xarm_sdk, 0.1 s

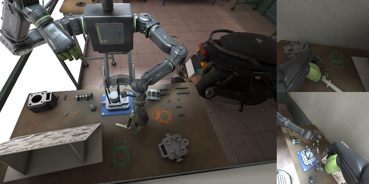R 429 -104 1140, -13 20 -97, 82 57 1, 11, tips 15 28 124, 16 64 126, 6 43 74, -10 40 66, -21 39 59. L 654 82 858, 29 -49 -82, -87 -50 -1, 14, tips 15 -26 125, 15 -67 125, 6 -43 74, -10 -40 67, -21 -39 60. Base. Camera 856 76 1498, -55 9 -83, 11 99 3
right.set_servo_cartesian([429.1, -104.2, 1139.9, 179.6, -14.1, 124.8])
right.set_gripper_position(96)
right.move_thumb(15.2, 27.9, 124.5)
right.move_index(15.7, 64.4, 125.5)
right.move_middle(5.8, 43.2, 74.5)
right.move_ring(-9.8, 40.0, 65.8)
right.move_little(-21.5, 38.8, 59.4)
left.set_servo_cartesian([653.8, 81.7, 858.2, -179.3, -34.8, -60.5])
left.set_gripper_position(121)
left.move_thumb(14.8, -26.5, 124.6)
left.move_index(15.3, -66.8, 125.4)
left.move_middle(6.4, -43.4, 74.4)
left.move_ring(-10.0, -40.3, 66.5)
left.move_little(-21.5, -39.1, 60.0)
base.move(0.0, 0.0, 0.0)

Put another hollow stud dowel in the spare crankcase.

right.set_servo_cartesian([429.3, -103.8, 1139.8, 179.7, -14.1, 124.8])
right.set_gripper_position(95)
right.move_thumb(15.4, 27.9, 124.4)
right.move_index(15.5, 64.8, 125.6)
right.move_middle(5.7, 43.1, 74.4)
right.move_little(-21.3, 38.8, 59.5)
left.set_servo_cartesian([654.0, 82.2, 852.0, -179.1, -34.8, -60.5])
left.set_gripper_position(123)
left.move_thumb(14.7, -26.2, 124.6)
left.move_index(15.1, -67.3, 125.5)
left.move_middle(6.3, -43.3, 73.7)
left.move_ring(-10.0, -40.3, 66.6)
left.move_little(-21.2, -39.1, 60.1)
base.move(0.1, 0.1, 0.0)
